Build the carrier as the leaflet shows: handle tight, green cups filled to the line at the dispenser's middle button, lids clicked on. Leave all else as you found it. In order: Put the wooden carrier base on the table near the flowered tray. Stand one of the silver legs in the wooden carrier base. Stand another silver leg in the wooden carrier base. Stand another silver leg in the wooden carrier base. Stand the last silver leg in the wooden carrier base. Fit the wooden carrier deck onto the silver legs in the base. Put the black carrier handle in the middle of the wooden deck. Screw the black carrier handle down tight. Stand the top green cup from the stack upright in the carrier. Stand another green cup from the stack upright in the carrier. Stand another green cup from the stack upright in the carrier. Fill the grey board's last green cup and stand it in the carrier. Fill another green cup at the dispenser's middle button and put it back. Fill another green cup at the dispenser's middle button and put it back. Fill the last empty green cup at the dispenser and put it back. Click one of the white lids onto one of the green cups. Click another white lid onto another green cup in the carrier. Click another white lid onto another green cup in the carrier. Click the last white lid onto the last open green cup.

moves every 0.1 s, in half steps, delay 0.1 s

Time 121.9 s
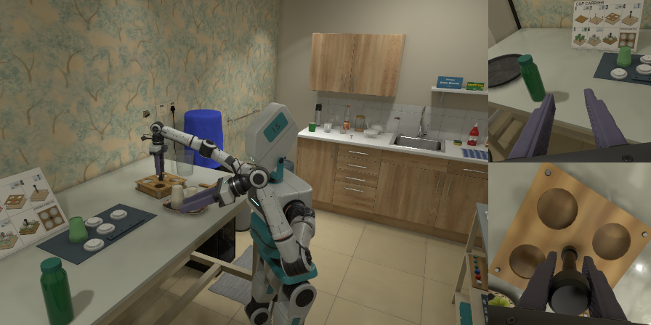C520 R382689720500600501537499593037e452648710 L452632506409541504504500600042e544672489

R500502498500616500500
R500502498500616500500
R500502498500614500500
R500502498500614500500
R500502498500614500500
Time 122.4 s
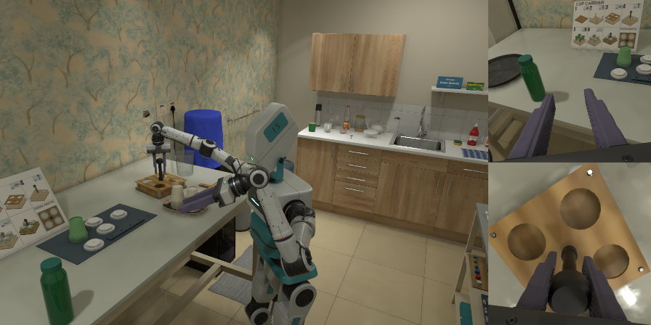C520 R382689720500600500599500511037e452647710 L452632506409541504504500600042e544672489

R500502498500614500500
R498502498500614500500
R498502498500614500500
R498502498500612500500
R498502498500576500500
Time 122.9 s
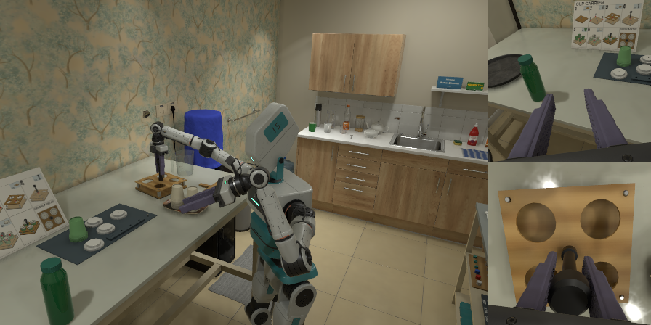C520 R382689720500600500557500418037e452648710 L452632506409541504504500600042e544671489

R498502500500530500500
hold
hold
R498502500500500500511
hold
hold
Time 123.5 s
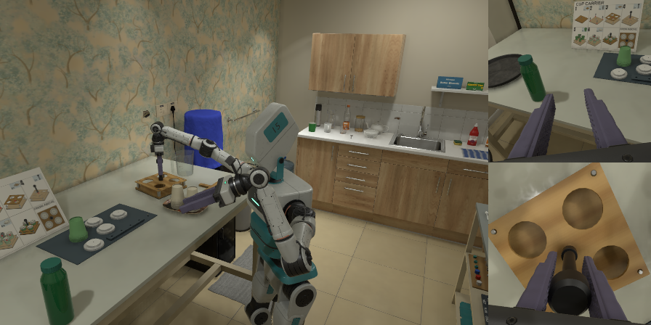C520 R382689720500600500525500403037e452648710 L452632506409541504504500600042e544671489

hold
R500500500
hold
R502500500500482500500
R500500500500438500500
R500500500500400500500
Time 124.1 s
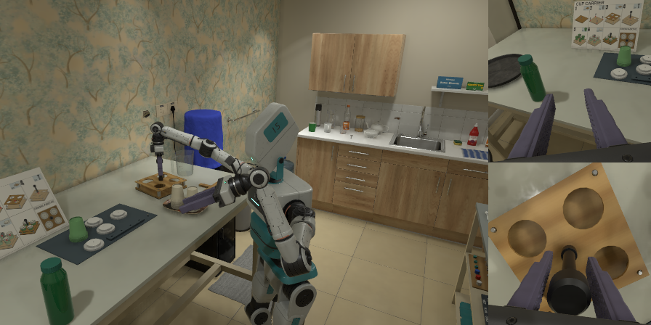C520 R382690719500600500530500405048e452648710 L452632506409541504504500600042e544671489

R500500500500386500500
R500500500500386500500
R500500500500386500500
R500500500500386500500
R500500500500386502500
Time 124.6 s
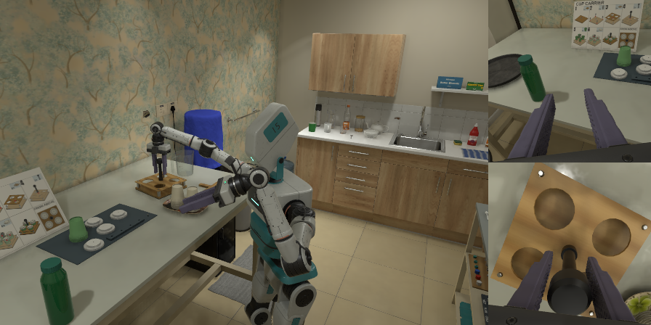C520 R382690719501600500597499476048e452648710 L452632506409541504504500600042e544671489

R498500500500386502500
R500500502500386500500
R500500500500386500500
R498500498500384500500
R500500500500384500500e502494498
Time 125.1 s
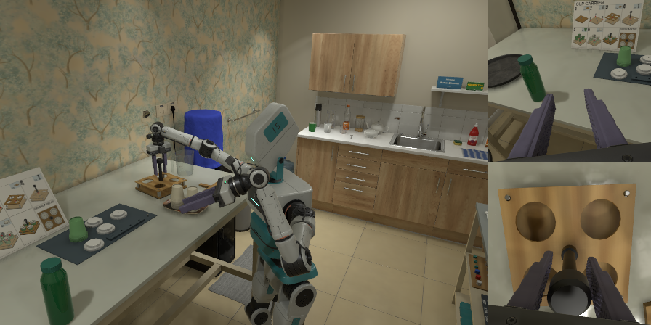C520 R382690719500600500567500574048e452649710 L452632506409541504504500600042e544671489

R500500500500386500500
R500498500500386502500
R500500500500386500500
R500500502500386500500
R500500500500386500500
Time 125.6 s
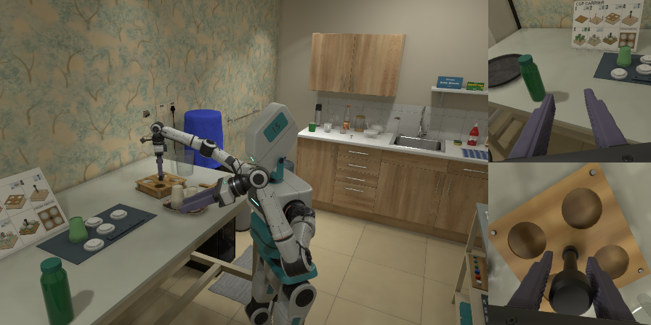C520 R382689719500600500466500594048e452648711 L452632506409541504504500600042e544671489

R500500500500386500500
R500500500500386500500
R500500500500386500500
R500500500500386500500
R500500500500404500460
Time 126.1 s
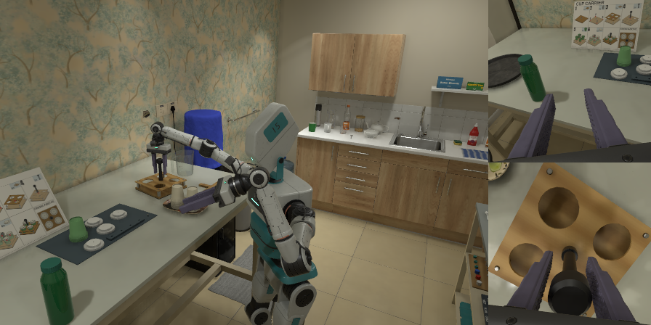C520 R382689719500600500401500514048e452648711 L452632506409541504504500600042e544671489

R500500500500448500460
R500500500500484500460
R500500500500498498463
hold
hold
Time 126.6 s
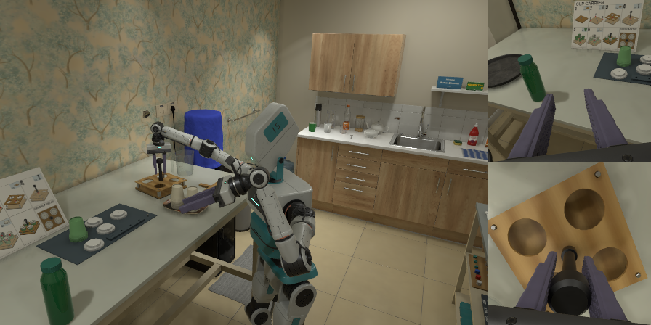C520 R382689719500600500405500469037e452648710 L452632506409541504504500600042e544671489

R500500500500518500500
R500500500500562500500
R500500500500600498500
R500500500500614500500
R502502498500614500500
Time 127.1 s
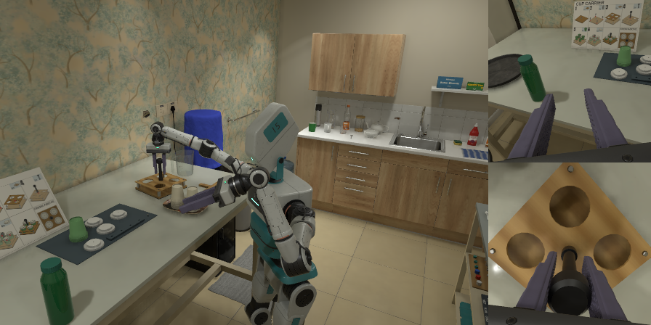C520 R382689720500600500401500511037e452649710 L452632506409541504504500600042e544671489

R502500498500614498500
R502502498500614500500
R502502498500614500500e502494500
R500502498500614500500
R500502498500614500500
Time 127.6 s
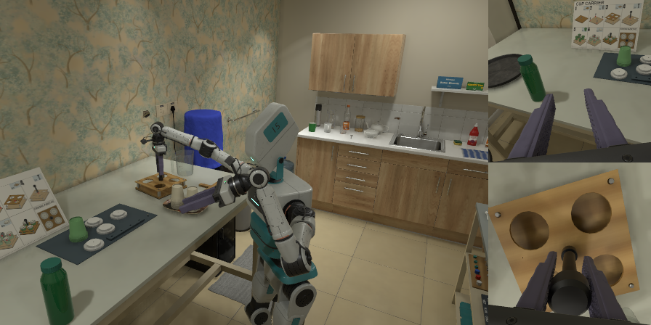C520 R382690720500600501463499593037e452648710 L452632506409541504504500600042e544672489

R500502498500614500500
R500502498500614500500
R500502498500614500500
R500502498500614500500
R500502498500614500500
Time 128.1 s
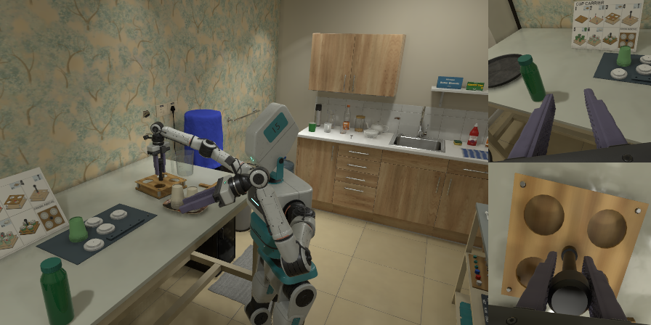C520 R382690720500600500564500577037e452648710 L452632506409541504504500600042e544672489

R500502498500616500500
R500502498500616500500
R498502498500614500500
R498502498500614500500
R498502498500614500500
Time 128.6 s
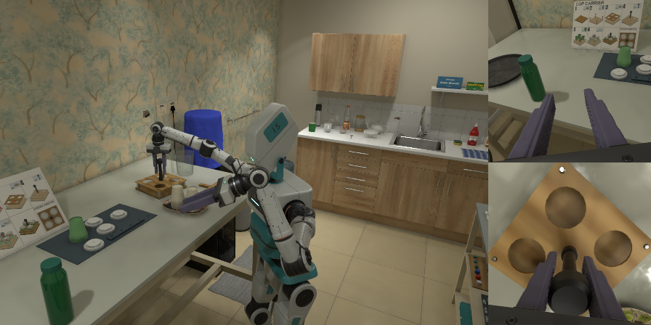C520 R382690720500600500598500479037e452648710 L452632506409541504504500600042e544672489

R498502498500614500500
R498502498500614500500
R498502498500596500500
R498502498500552500500
hold
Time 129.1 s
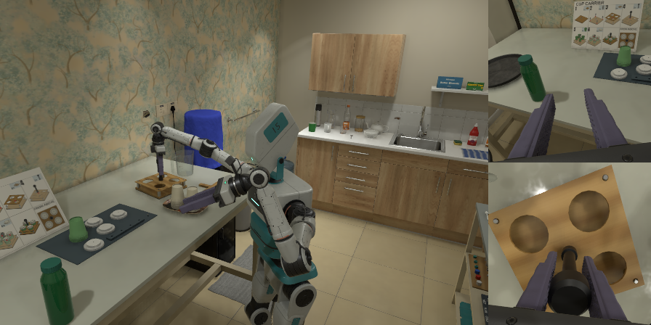C520 R382690720500600500533500405037e452648710 L452632506409541504504500600042e544672489

hold
R498502500500500500511
hold
hold
hold
hold
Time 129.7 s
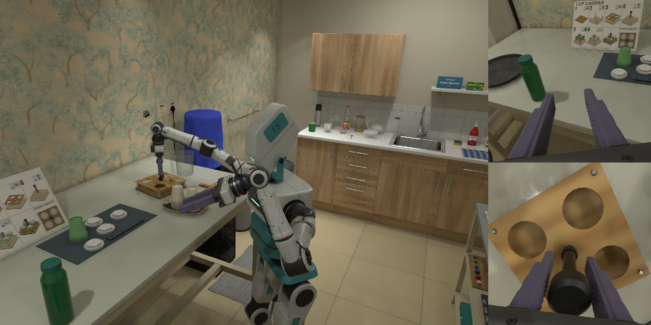C520 R382690720500600500526500403048e452648711 L452632506409541504504500600042e544672489

hold
R500498500500496500500
R500500500500460500500e502492498
R500500500500416500500
R500500500500392500500
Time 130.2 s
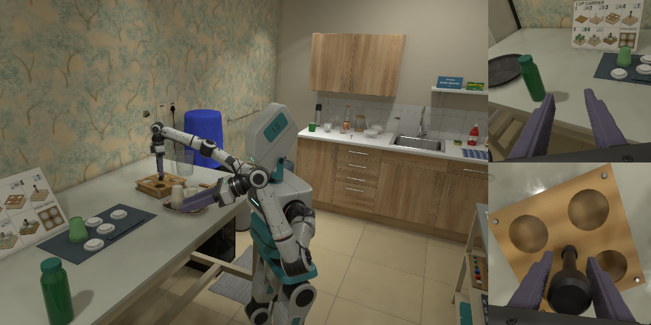C520 R382690720500600500546500411048e452648710 L452632506409541504504500600042e544672489

R500500500500386500500
R500500500500386500500
R500500500500386500500
R500500500502386500500
R500500500500386500500
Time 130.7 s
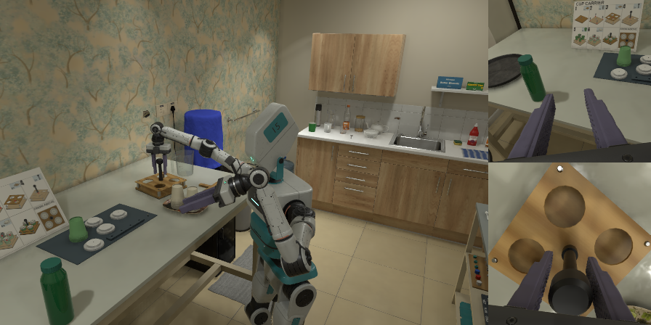C520 R382690719500600500600500497048e452648710 L452632506409541504504500600042e544672489

R500500500500384500500
R500500500500384500500
R500500502500386500500
R500500500500386500500
R500500500500386500500
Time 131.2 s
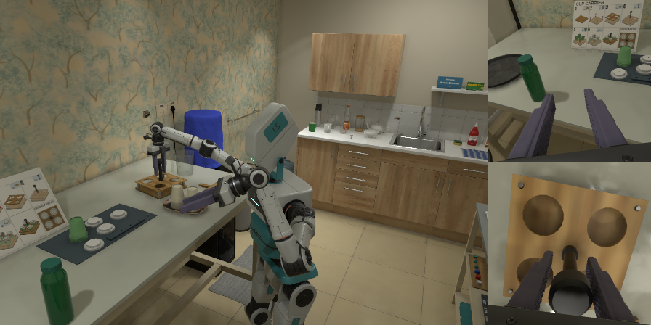C520 R382690719500600501549499587048e452648710 L452632506409541504504500600042e544672489

R500500500500386500500
R500500500500386500500
R500500500498386500500
R500500500498386500500
R498500500500384500500
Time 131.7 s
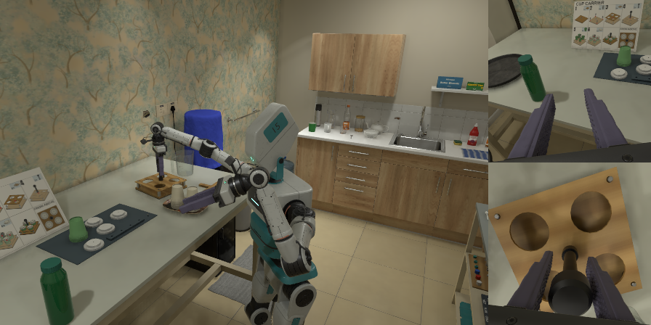C520 R382690719500600500446500584048e452649711 L452632506409541504504500600042e544672489

R500500500500384500500
R500500500500386500500
R500500500500386500500
R500500500500388500460
R500500500500424500460
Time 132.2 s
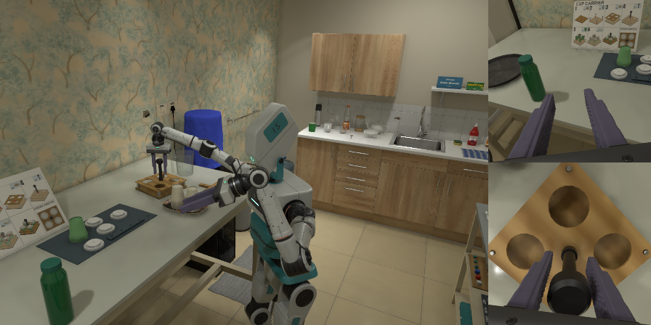C520 R382690719500600500400500492048e452649711 L452632506409541504504500600042e544672489

R500500500500470500460
R500500500500494500490
R500500500500504500490
R500500500500540500490
R500500500500584500500e502492498
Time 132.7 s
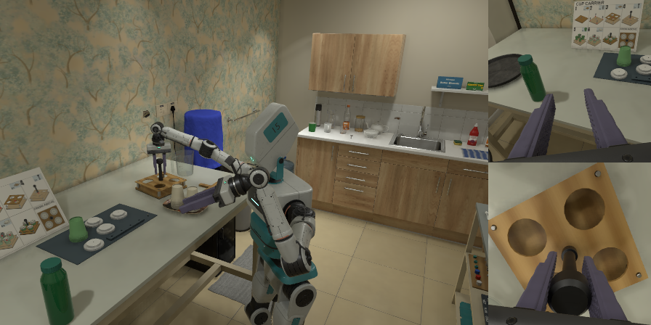C520 R382690719500600500404500473037e452649711 L452632506409541504504500600042e544672489

R500500500500608500500
R500500500500614500500
R500502500500616500500
R500502500500614500500
R500502500500614500500
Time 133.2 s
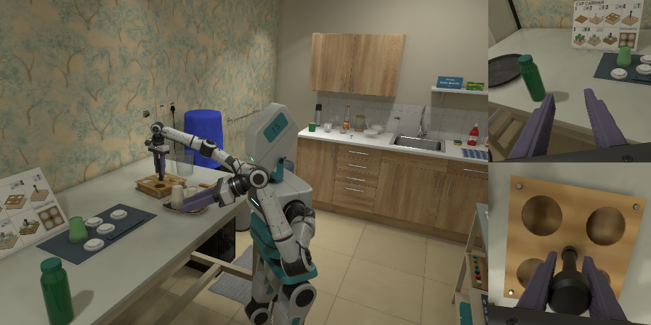C520 R382690720500600500427500568037e452648711 L452632506409541504504500600042e544672489

R500502500500614500500
R500502500500614500500
R500502498500614500500
R500502498500616500500
R500502498500616500500
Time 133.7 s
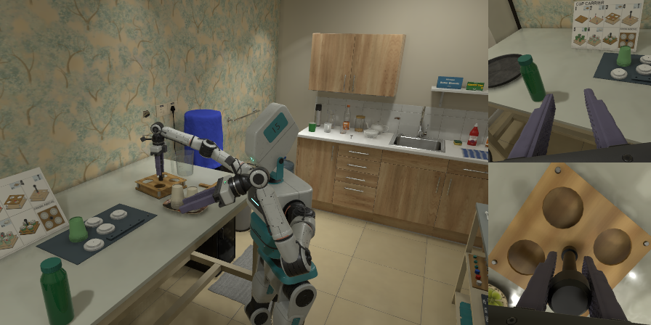C520 R382690720500600500525500597037e452648710 L452632506409541504504500600042e544672489

R500502498500614500500
R500502498500614500500
R500502498500614500500
R500502498500614500500
R500502498500614500500
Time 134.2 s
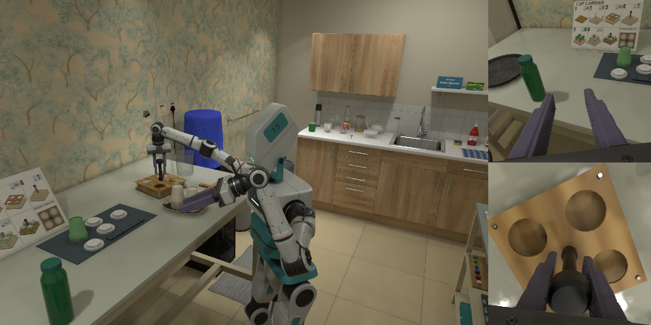C520 R382690720500600500597500523037e452648710 L452632506409541504504500600042e544672489

R500502498500614500500e504494503
R500502498500614500500
R498502498500614500500
R498502498500614500500
R498502498500612500500
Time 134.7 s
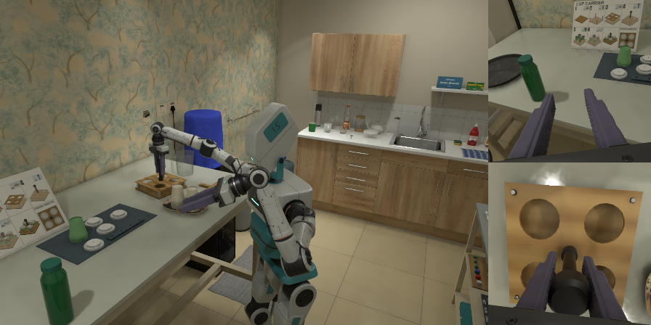C520 R382690720500600500566500425037e452648710 L452632506409541504504500600042e544672489

R498502498500576500500
R498502500500530500500
hold
hold
R498502498500500500511
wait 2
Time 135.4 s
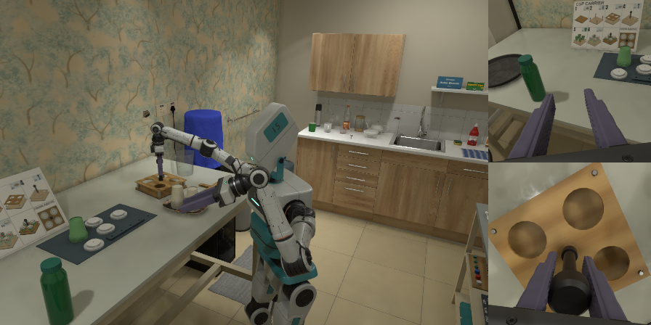C520 R382690720500600500526500403037e452648710 L452632506409541504504500600042e544671489

R498502500500498500500
hold
R500500500
R502500500500482500500
R502500500500438500500
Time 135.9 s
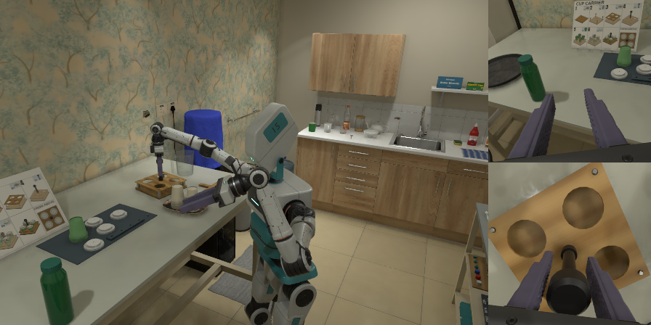C520 R382690719500600500528500404048e452648710 L452632506409541504504500600042e544672489

R500500500500400500500
R498500500500388500500
R500500500500386500500
R500500500500386500500
R500500502500386500500
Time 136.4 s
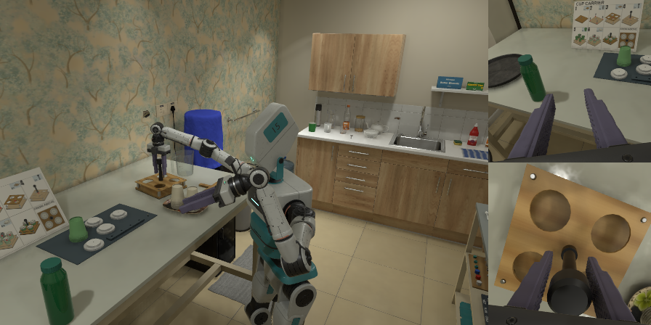C520 R382690719500600500594500467048e452648711 L452632506409541504504500600042e544671489

R500500500500386500500
R500500500500384500500
R500500500500384500500
R498498500500386502500
R498500500500386502500
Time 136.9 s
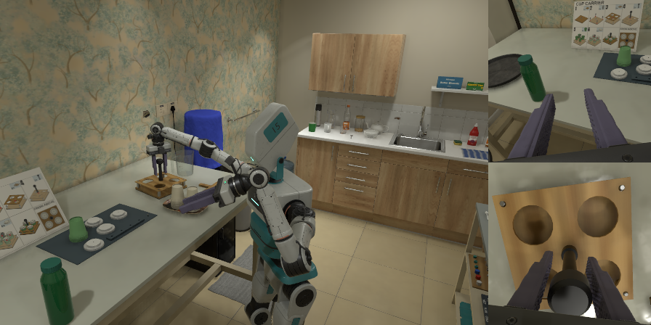C520 R382690719500600500574500568048e452649711 L452632506409541504504500600042e544671489

R500500500500386500500
R500500500500386500500
R500500500500386500500
R500500500500386500500
R500500500500386500500e501494496
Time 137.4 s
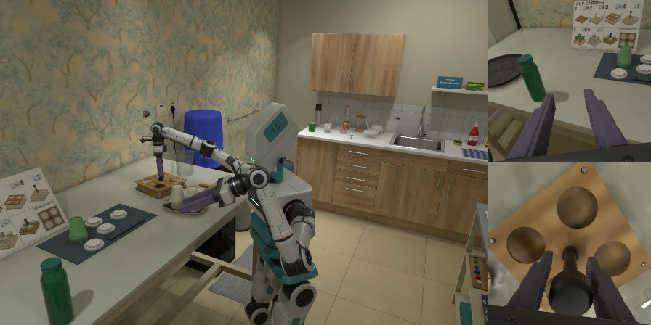C520 R382690719500600500475500597048e452649711 L452632506409541504504500600042e544672489

R500500500500386500500
R500500500500386500500
R500500500500386500500
R500500500500386500500
R500500500500386500500
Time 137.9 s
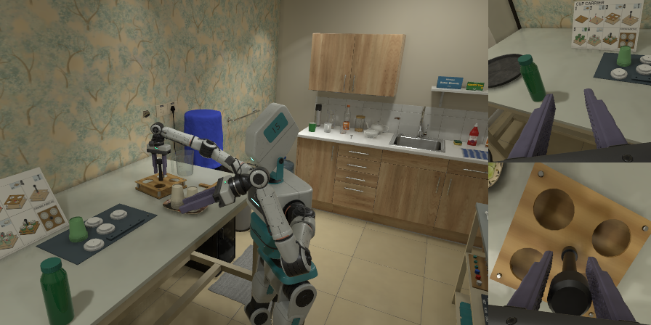C520 R382690719500600500403500524048e452649711 L452632506409541504504500600042e544672489

R500500500500404500460
R500500500500448500460
R500500500500484500460
hold
R500500500
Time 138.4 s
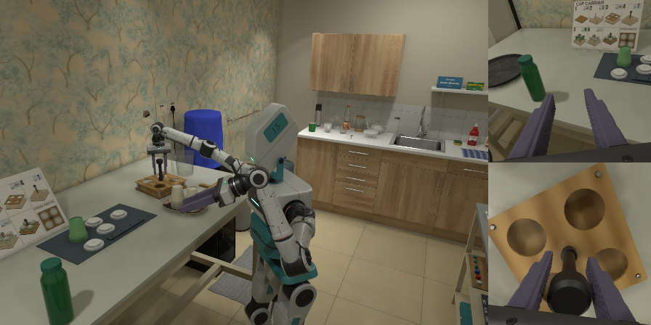C520 R382690719500600500405500468044e452649711 L452632506409541504504500600042e544672489

R500500500500500500490
R500500500500518500490
R500500500500562500490
R500500500500600500500
R500500500500612500500
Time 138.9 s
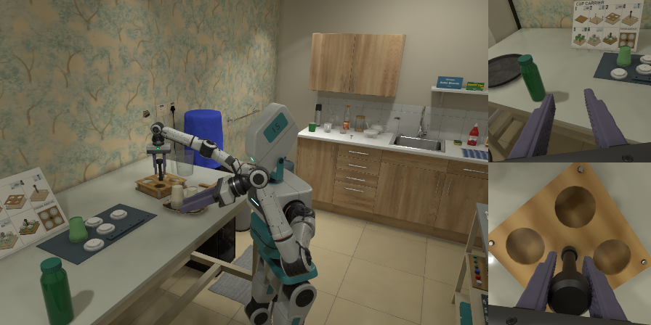C520 R382690719500600500400500499037e452649711 L452632506409541504504500600042e544672489

R500500500500614500500
R500500500500614500500
R502500500500614500500
R502500500500614500500
R502500500500616500500e500492500
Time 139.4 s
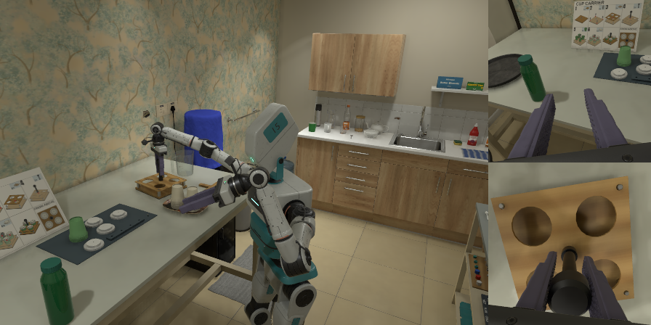C520 R382690720500600500452500588037e452649711 L452632506409541504504500600042e544672489

R502500498500616500500
R502500498500614500500
R500500498500614500500
R500500498500614500500
R500500498500614500500
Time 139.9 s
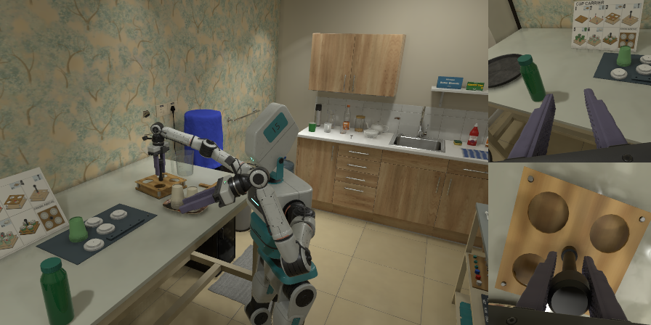C520 R382690720500600501555500584037e452648711 L452632506409541504504500600042e544672489

R500500498500614500500
R500500498500614500500
R500500498500614500500
R500500498500614500500
R498500498500614500500
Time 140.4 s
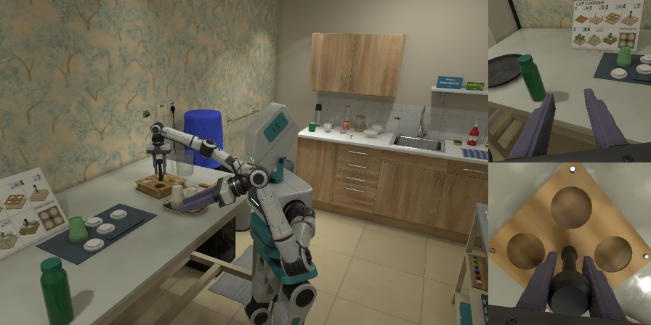C520 R382690720500600500600500491037e452648711 L452632506409541504504500600042e544672489

R498502498500614500500
R498502498500616500500
R498502500500616500500
R498502500500596500500
R498502500500552500500
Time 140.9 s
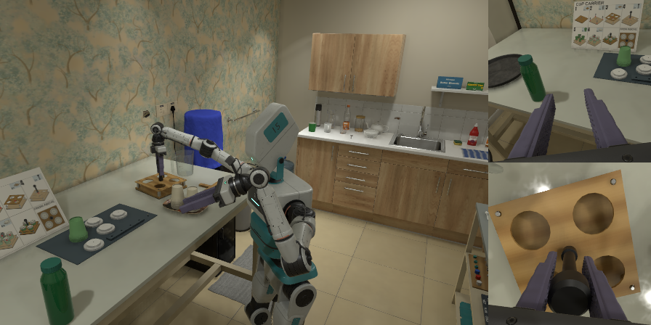C520 R382690720500600500540500408037e452648711 L452632506409541504504500600042e544672489

hold
hold
R498500500500500500511
hold
hold
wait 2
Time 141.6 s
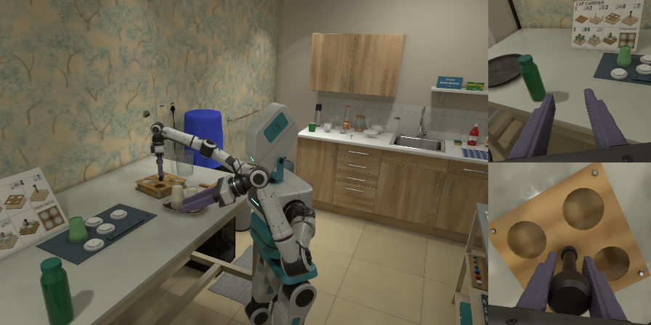C520 R382690720500600500527500404037e452648711 L452632506409541504504500600042e544672489

hold
R500500500500496500500
R500500500500460500500
R500500500500416500500e504496501
R500500500502392500500
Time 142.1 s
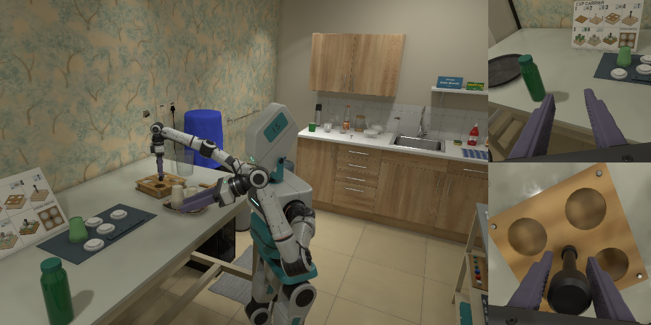C520 R382690719500600500539500408048e452648710 L452632506409541504504500600042e544672489

R500500500500386500500
R500502502500386500500
R500502500500386500500
R500500500500386500500
R500500500500386500500
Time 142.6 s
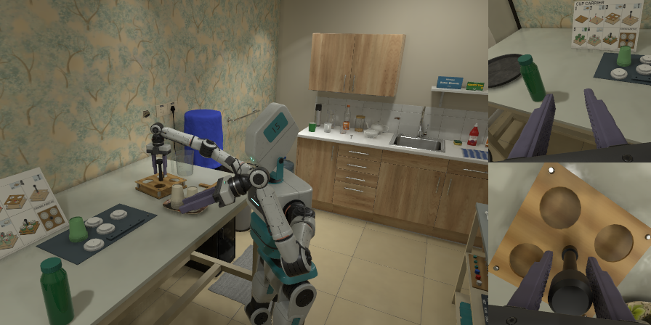C520 R382690719500600500599500488048e452648711 L452632506409541504504500600042e544672489

R500498500500384500500
R500500500500384500500
R500500500500386500500
R500500502500386500500
R500500502500386500500
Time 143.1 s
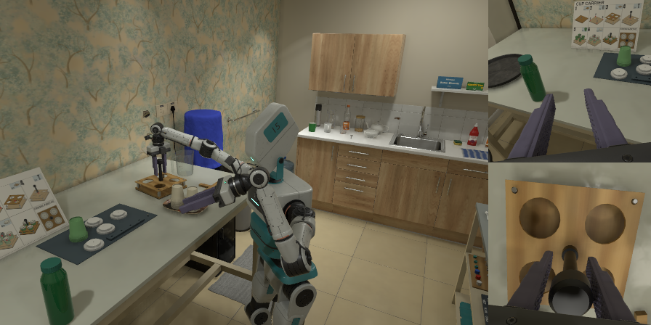C520 R382690719500600500557500582048e452649711 L452632506409541504504500600042e544672489

R500500500500386500500
R500500500500386500500
R500500500500386500500
R500500500500386500500
R500500500500386500500
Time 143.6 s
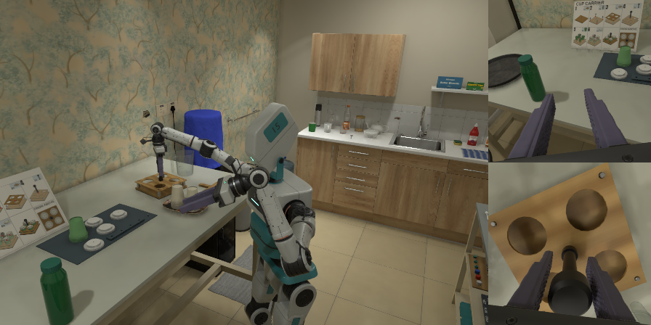C520 R382690719500600501455499589048e452649711 L452632506409541504504500600042e544672489

R500500500500386500500e501492496
R500500500500386500500
R500498500500386500500
R500500500500388498460
R500502500500424498460
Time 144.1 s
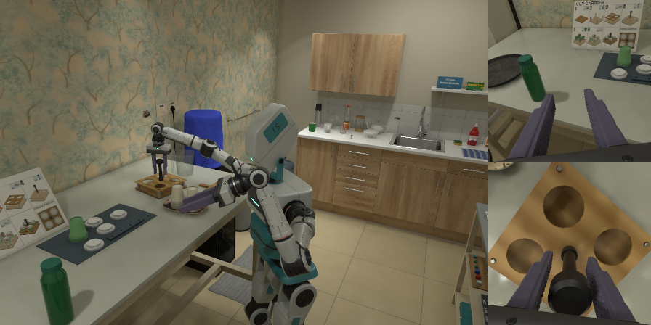C520 R382690719499600500400499502048e453648711 L452632506409541504504500600042e544672489

R500500498500470500460
R500500500
R500500500500500500460
R500500500500500500490
R500500500500502500490
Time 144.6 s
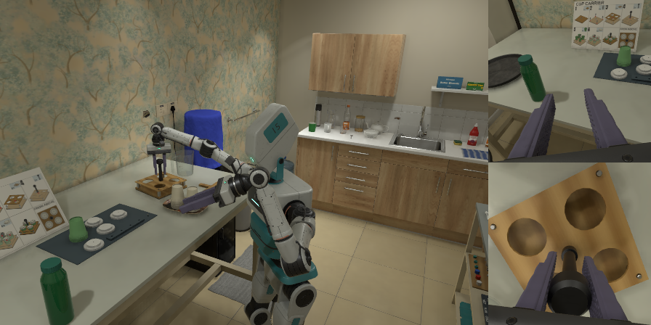C520 R382690719500600500405500468037e452649711 L452632506409541504504500600042e544672489

R500502500500536500490
R500504500500578500500
R500506500500602500500
R500508500500606500500
R500510500500606500500
